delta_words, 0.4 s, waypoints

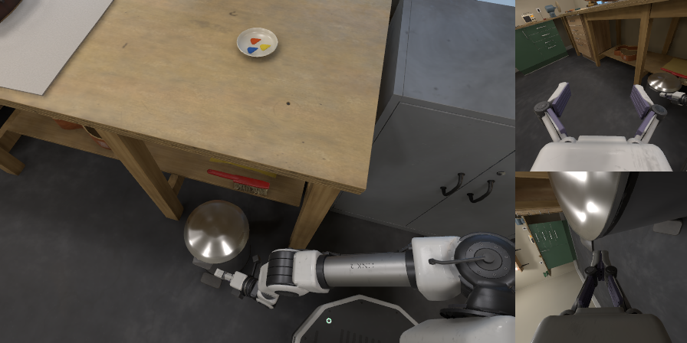R -134 1171 177, -79 49 37, 45 87 -20, 0. L -254 680 -322, -60 17 78, 79 22 57, 96. Camera 1528, 0 89 45, 100 0 0

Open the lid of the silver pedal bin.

R left 18 down 36 away 7 ccw 1 tipright 1 L right 0 tipaway 0
